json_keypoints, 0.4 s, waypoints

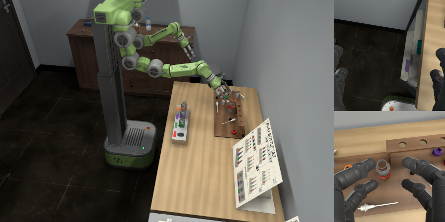R 762 -247 167, 73 -8 -68, -11 -99 0, 37, tips 18 -26 146, 18 26 147, -18 27 147, -18 -27 147. L 499 218 204, 58 9 -81, 15 -99 0, 126, tips 18 74 147, 18 -74 147, -18 -74 147, -18 74 147. Base. Camera 524 -1756 1254, -8 76 -65, 99 12 2
{"right": {"points": [674.2, -236.8, 248.9, 764.6, -218.6, 167.1, 758.5, -274.7, 167.4], "thumb": [18.4, -26.1, 146.5], "index": [18.4, 26.4, 146.9], "middle": [-18.4, 26.6, 146.8], "ring": [-18.4, -26.6, 146.7]}, "left": {"points": [429.1, 206.9, 301.5, 509.5, 145.6, 204.0, 487.6, 290.1, 204.5], "thumb": [18.4, 74.0, 146.6], "index": [18.4, -74.0, 146.6], "middle": [-18.4, -74.0, 146.6], "ring": [-18.4, 74.0, 146.6]}, "base": [0.0, 0.0, 0.000]}

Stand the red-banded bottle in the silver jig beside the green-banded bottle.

{"right": {"points": [725.2, -236.3, 239.2, 813.8, -207.4, 158.5, 813.8, -264.0, 158.1], "thumb": [18.4, -26.2, 146.5], "index": [18.4, 26.1, 146.9], "middle": [-18.4, 26.2, 147.0], "ring": [-18.4, -26.7, 146.7]}, "left": {"points": [429.3, 206.9, 301.3, 509.8, 145.6, 203.9, 487.8, 290.0, 204.3], "index": [18.4, -74.1, 146.5], "middle": [-18.4, -74.1, 146.5], "ring": [-18.4, 74.1, 146.5]}, "base": [0.1, 0.0, 0.000]}
